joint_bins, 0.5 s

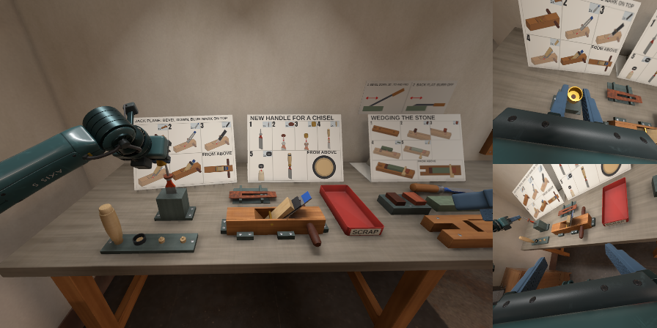R joints 112 128 -67 133 -55 78 17, 260 -392 274, 70 37 -61, 10 -90 -43, 110. L joints 86 30 -68 90 -129 73 45, 651 108 223, 75 -16 -64, -20 -98 0, 25. Torso joints 274. Base. Camera 119 -20 452, 87 -19 -45, -22 -98 0

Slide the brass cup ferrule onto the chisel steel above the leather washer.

128 128 128 128 128 128 128 255 124 119 125 109 124 116 121 51 128 128 128 128
